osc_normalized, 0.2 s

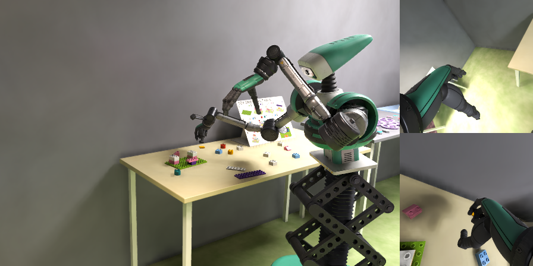R 559 -598 811, 11 -1 -99, 25 -97 3, 26, tips 16 19 107, 17 75 108, 6 44 74, -10 40 66, -21 39 59. L 489 263 1164, 0 0 -100, -100 0 0, 96, tips 15 12 123, 21 -106 124, 4 -106 125, -13 -107 122, -28 -104 102. Base. Camera 767 1595 1428, -9 -96 -25, -100 9 2

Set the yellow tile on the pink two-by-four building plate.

[-0.075, -0.283, -0.041, -0.007, 0.073, -0.117, 0.46, 0.000, 0.000, 0.000, 0.000, 0.000, 0.000, 0.000, 0.000, 0.000, 0.000, 0.000, 0.000, 0.000, 0.000, 0.000, 0.000, 0.000, 0.000, 0.000, 0.000, 0.000, -1.00, 0.000, 0.000, 0.000, 0.000, 0.000, 0.000, 0.000, 0.000, 0.000, 0.000, 0.000, 0.000, 0.000, 0.000, 0.000, 0.000, 0.000, 0.000]
